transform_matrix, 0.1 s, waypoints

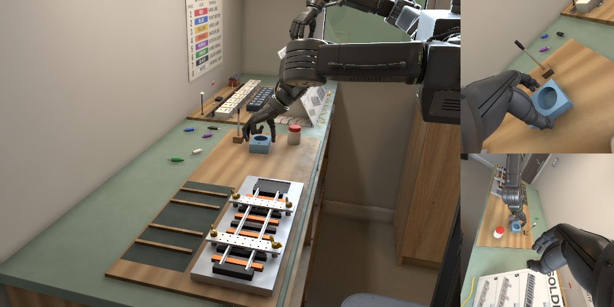R 448 -332 304, 0 0 -100, 57 82 0, 21, tips 12 22 104, 18 56 105, 3 56 105, -11 57 102, -23 58 91. L 535 -74 45, 0 0 -100, -99 -10 0, 68, tips 13 1 105, 20 -80 106, 6 -80 106, -9 -34 55, -18 -33 50. Base. Camera 283 1076 514, 27 -87 -41, -96 -29 0
right matrix: -0.820 0.573 -0.003 0.448 0.573 0.820 0.002 -0.332 0.003 0.000 -1.000 0.304; gripper: 0.021; thumb: 0.012 0.022 0.104; index: 0.018 0.056 0.105; middle: 0.003 0.056 0.105; ring: -0.011 0.057 0.102; little: -0.023 0.058 0.091
left matrix: 0.104 -0.995 -0.001 0.535 -0.995 -0.104 -0.001 -0.074 0.001 0.001 -1.000 0.045; gripper: 0.068; thumb: 0.013 0.001 0.105; index: 0.020 -0.080 0.106; middle: 0.006 -0.080 0.106; ring: -0.009 -0.034 0.055; little: -0.018 -0.033 0.050
base: 0.000 0.000 0.000

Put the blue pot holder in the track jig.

right matrix: -0.819 0.573 -0.003 0.447 0.573 0.819 0.004 -0.331 0.005 0.002 -1.000 0.304; index: 0.018 0.055 0.105; ring: -0.011 0.056 0.102; little: -0.024 0.057 0.092
left matrix: 0.100 -0.995 0.002 0.534 -0.995 -0.100 -0.002 -0.075 0.002 -0.002 -1.000 0.040; thumb: 0.013 0.000 0.105; index: 0.020 -0.079 0.105; middle: 0.006 -0.079 0.105
